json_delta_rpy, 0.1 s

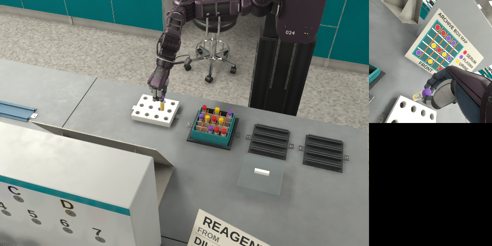R 481 -515 146, -1 -1 -100, 93 -38 0, 11, tips 12 26 104, 20 50 105, 5 49 105, -8 34 49, -18 33 44. Base. Camera 1581 -300 1158, -69 -8 -72, -11 99 -1

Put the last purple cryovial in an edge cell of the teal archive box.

{"arm": {"position": {"x": 7.3, "y": 21.8, "z": 0.0}, "rotation": {"roll": 0.2, "pitch": -0.1, "yaw": 1.8}, "grip": 0.00, "thumb": {"thumb_x": 0.0, "thumb_y": 1.1, "thumb_z": -0.5}, "index": {"index_x": -0.2, "index_y": -1.8, "index_z": 0.1}, "middle": {"middle_x": -0.3, "middle_y": -1.1, "middle_z": -0.5}, "ring": {"ring_x": 0.1, "ring_y": 0.8, "ring_z": -0.9}, "little": {"little_x": -0.3, "little_y": 0.9, "little_z": -1.1}}}
